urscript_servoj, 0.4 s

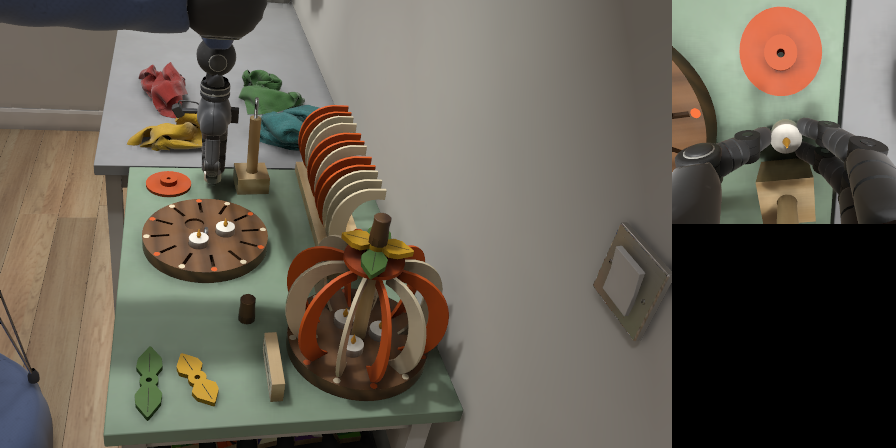R joints 93 7 -111 99 -69 -1 97, 660 134 40, 0 1 -100, 10 100 1, 26, tips 0 -25 176, 15 24 178, -15 24 178. Torso joints 694. Base. Camera 580 -1170 830, 23 79 -57, 97 -19 13
servoj([1.6202, 0.1181, -1.9398, 1.7338, -1.1977, -0.0172, 1.7012])
rq_move(211)
set_thumb([0.000, -0.025, 0.176])
set_index([0.015, 0.024, 0.178])
set_middle([-0.015, 0.024, 0.178])
set_torso([0.694])
set_base([0.000, 0.000, 0.0000])

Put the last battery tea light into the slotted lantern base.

servoj([1.6353, 0.2370, -1.8935, 1.8643, -1.2574, -0.0364, 1.9859])
rq_move(236)
set_thumb([0.000, -0.011, 0.171])
set_index([0.015, 0.013, 0.175])
set_middle([-0.015, 0.013, 0.175])
set_base([0.000, 0.000, -0.0005])
